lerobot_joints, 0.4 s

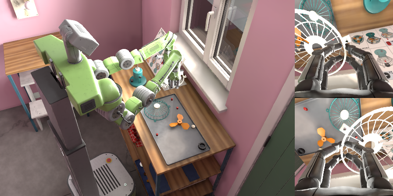R joints -14 25 62 31 110 161 59, 599 -67 234, 0 1 -100, 43 90 1, 0, tips 19 -6 146, 18 10 146, -18 11 146, -18 -4 145. L joints -11 49 40 20 127 139 22, 670 81 234, 0 -1 -100, 43 90 -1, 1, tips 19 5 146, 18 -12 146, -18 -11 146, -18 4 145. Torso joints 696. Base. Camera -254 -1001 1486, 39 56 -74, 82 -57 0
{"right_j1.pos": -13.9, "right_j2.pos": 25.4, "right_j3.pos": 61.8, "right_j4.pos": 30.5, "right_j5.pos": 109.5, "right_j6.pos": 160.7, "right_j7.pos": 58.7, "right_grip.pos": 0, "right_thumb_x.pos": 18.6, "right_thumb_y.pos": -6.2, "right_thumb_z.pos": 146.2, "right_index_x.pos": 18.4, "right_index_y.pos": 9.9, "right_index_z.pos": 146.2, "right_middle_x.pos": -18.4, "right_middle_y.pos": 11.0, "right_middle_z.pos": 146.0, "right_ring_x.pos": -18.4, "right_ring_y.pos": -3.6, "right_ring_z.pos": 145.4, "left_j1.pos": -10.9, "left_j2.pos": 48.9, "left_j3.pos": 39.9, "left_j4.pos": 20.0, "left_j5.pos": 127.4, "left_j6.pos": 139.3, "left_j7.pos": 22.0, "left_grip.pos": 1, "left_thumb_x.pos": 18.6, "left_thumb_y.pos": 4.9, "left_thumb_z.pos": 145.7, "left_index_x.pos": 18.4, "left_index_y.pos": -12.4, "left_index_z.pos": 145.6, "left_middle_x.pos": -18.4, "left_middle_y.pos": -11.3, "left_middle_z.pos": 145.8, "left_ring_x.pos": -18.4, "left_ring_y.pos": 4.3, "left_ring_z.pos": 145.3, "t1.pos": 696.5, "forward.pos": 0.0, "left.pos": 0.0, "turn_left.pos": 0.0}

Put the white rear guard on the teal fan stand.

{"right_j1.pos": -14.1, "right_j2.pos": 25.7, "right_j3.pos": 62.1, "right_j4.pos": 29.5, "right_j5.pos": 108.7, "right_j6.pos": 160.8, "right_j7.pos": 58.5, "right_grip.pos": 0, "right_thumb_x.pos": 18.5, "right_thumb_y.pos": 6.3, "right_thumb_z.pos": 139.9, "right_index_x.pos": 18.4, "right_index_y.pos": -8.3, "right_index_z.pos": 138.2, "right_middle_x.pos": -18.4, "right_middle_y.pos": -8.1, "right_middle_z.pos": 137.2, "right_ring_x.pos": -18.4, "right_ring_y.pos": 11.6, "right_ring_z.pos": 137.2, "left_j1.pos": -11.1, "left_j2.pos": 48.5, "left_j3.pos": 40.4, "left_j4.pos": 20.1, "left_j5.pos": 126.6, "left_j6.pos": 139.2, "left_j7.pos": 22.1, "left_grip.pos": 0, "left_thumb_x.pos": 18.6, "left_thumb_y.pos": -7.0, "left_thumb_z.pos": 139.0, "left_index_x.pos": 18.4, "left_index_y.pos": 4.6, "left_index_z.pos": 137.7, "left_middle_x.pos": -18.4, "left_middle_y.pos": 7.1, "left_middle_z.pos": 137.2, "left_ring_x.pos": -18.4, "left_ring_y.pos": -11.6, "left_ring_z.pos": 136.4, "t1.pos": 696.5, "forward.pos": -7.6, "left.pos": 35.4, "turn_left.pos": 12.6}
